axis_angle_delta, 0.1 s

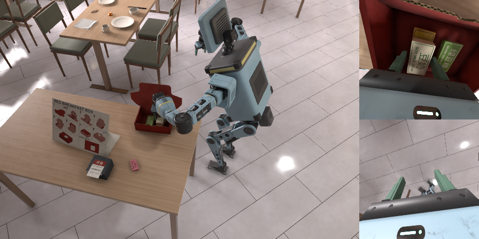R 444 -297 154, 15 -12 -98, -56 -83 2, 76. L 405 424 47, 1 0 -100, 95 33 1, 62. Base. Camera -282 1401 1410, 31 -58 -76, -88 -48 0

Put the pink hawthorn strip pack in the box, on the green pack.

right position: 0.0 0.0 0.0
left position: 0.1 0.1 4.4; rotation: 0.00 0.00 1.00 0.5
base: 0.0 0.0 0.0
